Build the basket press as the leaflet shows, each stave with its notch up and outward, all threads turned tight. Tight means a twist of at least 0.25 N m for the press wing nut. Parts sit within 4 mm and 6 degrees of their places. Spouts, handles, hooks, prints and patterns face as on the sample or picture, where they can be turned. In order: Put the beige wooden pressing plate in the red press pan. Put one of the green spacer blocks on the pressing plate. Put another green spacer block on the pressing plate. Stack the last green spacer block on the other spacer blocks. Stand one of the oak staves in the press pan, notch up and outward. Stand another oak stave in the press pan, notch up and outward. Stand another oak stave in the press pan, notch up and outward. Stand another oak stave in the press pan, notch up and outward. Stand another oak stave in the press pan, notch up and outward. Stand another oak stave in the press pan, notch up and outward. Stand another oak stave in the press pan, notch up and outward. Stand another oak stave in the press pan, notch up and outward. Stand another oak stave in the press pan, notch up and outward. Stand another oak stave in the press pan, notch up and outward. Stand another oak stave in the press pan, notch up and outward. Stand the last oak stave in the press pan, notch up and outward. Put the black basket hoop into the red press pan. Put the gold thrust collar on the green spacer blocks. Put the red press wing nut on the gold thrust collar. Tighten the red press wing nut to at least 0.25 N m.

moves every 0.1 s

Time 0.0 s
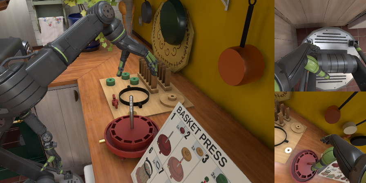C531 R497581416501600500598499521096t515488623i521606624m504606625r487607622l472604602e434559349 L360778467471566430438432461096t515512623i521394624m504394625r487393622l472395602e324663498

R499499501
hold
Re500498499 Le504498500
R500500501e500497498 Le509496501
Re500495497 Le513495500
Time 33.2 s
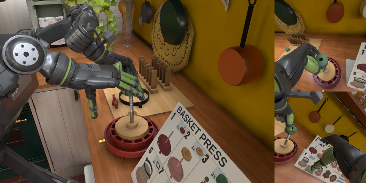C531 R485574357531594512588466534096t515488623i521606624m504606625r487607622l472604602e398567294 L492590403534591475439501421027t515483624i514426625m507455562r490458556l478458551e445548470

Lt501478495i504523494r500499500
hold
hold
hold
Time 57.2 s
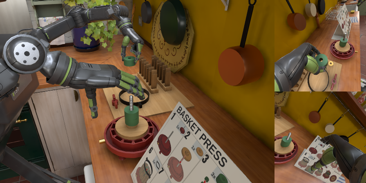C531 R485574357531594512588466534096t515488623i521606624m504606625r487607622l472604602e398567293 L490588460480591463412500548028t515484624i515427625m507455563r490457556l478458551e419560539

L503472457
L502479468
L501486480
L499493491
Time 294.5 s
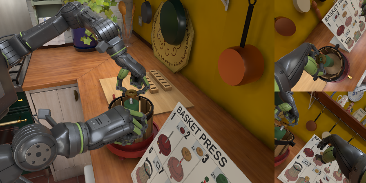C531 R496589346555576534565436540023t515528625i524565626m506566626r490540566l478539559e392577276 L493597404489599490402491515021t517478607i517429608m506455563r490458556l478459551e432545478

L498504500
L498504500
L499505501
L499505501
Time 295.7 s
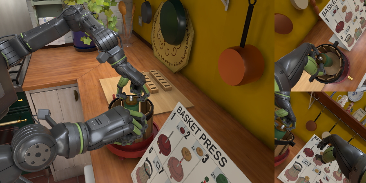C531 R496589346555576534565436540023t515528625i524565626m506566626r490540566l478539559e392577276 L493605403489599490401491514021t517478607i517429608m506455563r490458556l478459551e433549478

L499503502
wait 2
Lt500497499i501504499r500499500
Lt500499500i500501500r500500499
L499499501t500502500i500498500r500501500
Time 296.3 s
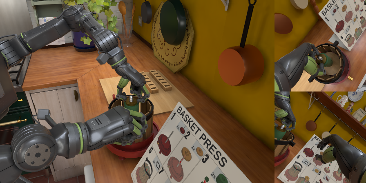C531 R496589346555576534565435540023t515528625i524565626m506566626r490540566l478539559e392577276 L493605404489599490401491514021t517478607i517429608m506455563r490458556l478459551e433549479

Lt497504500i499496500r500501500
Lt497509504i498490503m500501502r500501502l500500502
Lt499507503i499492503m500501506r500499504l500501503
Lm500501508r500501505
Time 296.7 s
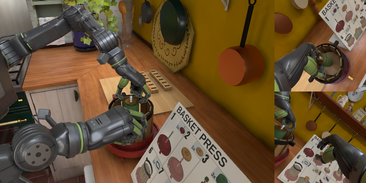C531 R496589346555576534565436540023t515528625i524565626m506566626r490540566l478539559e392577276 L493606404489599490401491514033t515486610i515420610m506456565r490459558l478460553e433549479

Li500499500m500501507l501501505
Lm500500505r500502504
Ll501500504
L499497501m500499502r500500502l500500502
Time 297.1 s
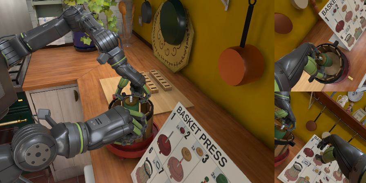C531 R496589346555576534565436540023t515528625i524565626m506566626r490540566l478539559e392577276 L493605404489599490401491514034t515487610i515419610m506457573r490461563l479461558e433549479

L499492501r500500502
L499485501m500500501l500500501e498493498
L499479501r500499501e497490497
L498478501r500499501
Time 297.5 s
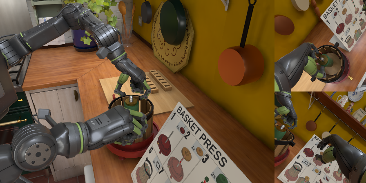C531 R496589346555576534565436540023t515528625i524565626m506566626r490540566l478539559e392577276 L493601404489599490401491515034t515487610i515419610m506456574r490461565l479461559e432546478

L498482501
L499487501
hold
hold
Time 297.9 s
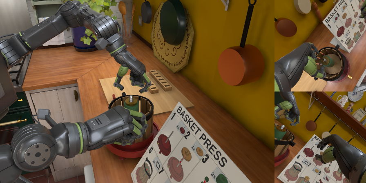C531 R496589346555576534565436540023t515528625i524565626m506566626r490540566l478539559e392577276 L493595404489599490401491514034t515487610i515419610m506457574r490460566l479461560e432544478

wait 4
L499500501
hold
hold
hold
Li500500501
Lt501503506i499495508
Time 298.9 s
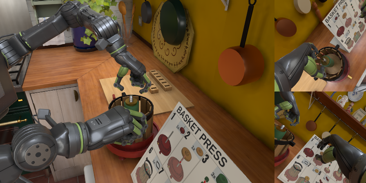C531 R496589346555576534565436540023t515528625i524565626m506566626r490540566l478539559e392577276 L493595404489599490401491514034t515487610i515419611m506457574r490460566l479461560e432545478

Lt502511512i499485513
Lt499519512i500481511
Lt497520506i501486505
Lt500512502i501491500
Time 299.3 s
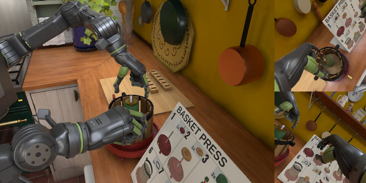C531 R496589346555576534565436540023t515528625i524565626m506566626r490540566l478539559e392577276 L493595404489599490401491514059t516503623i514400624m506457574r490460566l479461560e432545478

hold
Lt500502500
Lt499502500
hold
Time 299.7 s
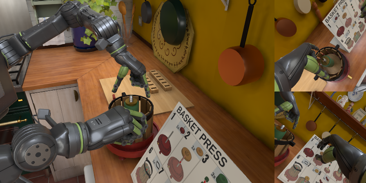C531 R496589346555576534565436540023t515528625i524565626m506566626r490540566l478539559e392577276 L493595404489599490401491514071t515512623i515395624m506457574r490460566l479461560e432545478

hold
hold
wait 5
L498490503t500489502i500515502
L496483509500499500500t500485502i500518502
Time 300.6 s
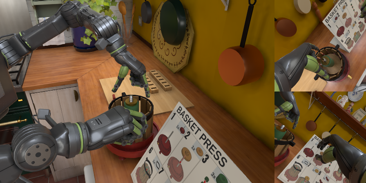C531 R496589346555576534565436540023t515528625i524565626m506566626r490540566l478539559e392577276 L493594404489599490402491515068t515510623i515399624m506457574r490460566l479461560e431544478

L491486525501497499500t500486501i500515501
L486495541501495498500i500512500e484497532
L482508554502492498500t500498498i500512500e479503542
L481518560502491498500t500498498i500505500e477510545
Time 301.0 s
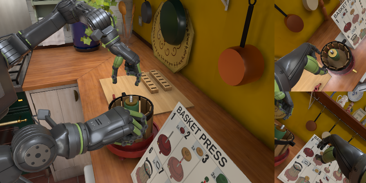C531 R496589346555576534565435540023t515528625i524565626m506566626r490540566l478539559e392577276 L488591416492599491401493509043t515495625i515417626m506457574r490460566l479461560e424543491

L481526560503490498500t500491500i500505500e476515544
L481529557503490498500t500488500e476519541
L481532555503490498500t500499500e475523538
L482534554504490498500t500496500i500507499m500500498r500500499l500500499e474526535
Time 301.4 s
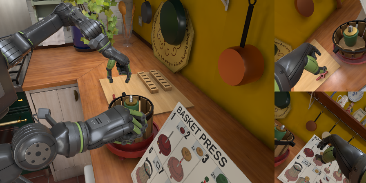C531 R496589346555576534565435540023t515528625i524565626m506566626r490540566l478539559e392577276 L478605444497600494400496492032t515487625i515424626m506457574r490460566l479461560e412551509

L483538551504490499500t500497500i500500499m499500500r500500501l500501500e475527530
L484542546503491499500i500498500m500500501r500500501e477531525
L487544537503492499500t500499500i500499501m500500501r500500501e482533520
L490543526503493499500t500498500i500499501e490525511
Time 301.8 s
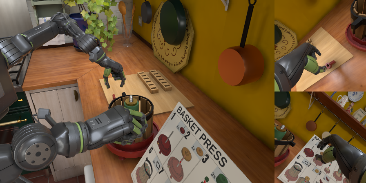C531 R496589346555576534565436540023t515528625i524565626m506566626r490540566l478539559e392577276 L472620462499600498402498480029t515484625i515424625m506457574r490460566l478461560e401565521

L495534514e497516504
L498524505l501499500e500512502
L499511501
L498503500
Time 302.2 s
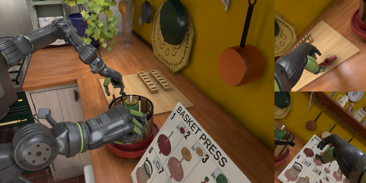C531 R496589346555576534565436540023t515528625i524565626m506566626r490540566l478539559e392577276 L470634467499600500403499475028t515483625i515424626m506457574r490460567l479461560e400570522

L498499499
hold
hold
hold
L500498499500499500500
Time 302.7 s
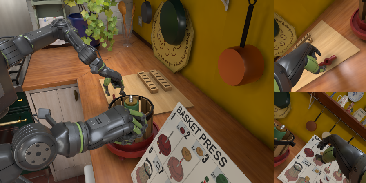C531 R496589346555576534565436540023t515528625i524565626m506566626r490540566l478539559e392577276 L470634467499600500403499475027t515483625i515424626m506457574r490460567l479461560e400570522

hold
hold
hold
L498506498
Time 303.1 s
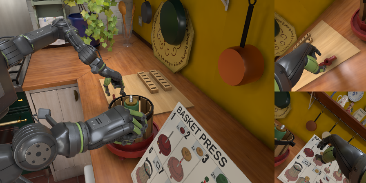C531 R496589346555576534565436540023t515528625i524565626m506566626r490540566l478539559e392577276 L470634467499600500403499474027t515483625i515424626m506457574r490460567l479461560e400570522

L498513496
L498518497
L498520498500500499500
L498517499
